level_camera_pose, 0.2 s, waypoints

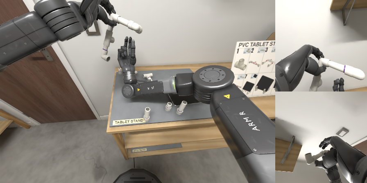R -31 132 447, 11 -99 14, -33 9 94, 51, tips 15 14 124, 24 80 125, 6 80 125, -10 41 66, -22 39 60. L -102 53 484, 47 50 72, 24 71 -66, 26, tips 15 -26 124, 24 -67 125, 6 -67 125, -10 -43 56, -22 -42 50. Base. Head 0 35. Camera 409, 0 71 71, 100 0 0
R492533362511401514467509594051t500500500i500500500m500500500r500500500l500500500 L474513371547550572524571434026t500500500i500500500m500500500r500500500l500500500 B500500500 E500500

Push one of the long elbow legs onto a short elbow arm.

R496532361498400501468502595046t500501500i500498500m500498500l501500500 L486511363555549568513575435011t503480494i498510497m500509497l501501501 E499501
